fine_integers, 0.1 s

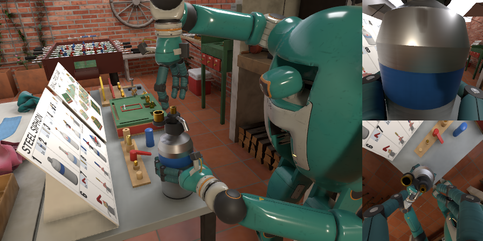R 462 -4 289, 1 -1 -100, -64 -77 0, 57, tips 0 -38 145, 12 36 147, -12 36 147. L 465 -27 96, 31 -95 0, -95 -31 0, 74, tips 0 46 145, 12 -45 146, -12 -45 146. Base. Camera 592 561 501, -23 -87 -43, -96 28 -4
46201,-358,28871,29517,-10586,151,5679,0,-3794,14547,1151,3583,14663,-1152,3608,14656,46541,-2688,9597,14367,-10408,14349,7362,0,4607,14527,1152,-4464,14609,-1151,-4467,14613,0,0,0

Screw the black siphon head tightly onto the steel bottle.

46203,-357,27771,30227,-8371,157,5705,0,-3816,14548,1151,3609,14664,-1152,3603,14659,46575,-2678,9515,14392,-10356,14302,5849,0,1932,14267,1152,-2008,14239,-1151,-2007,14237,-1,5,0
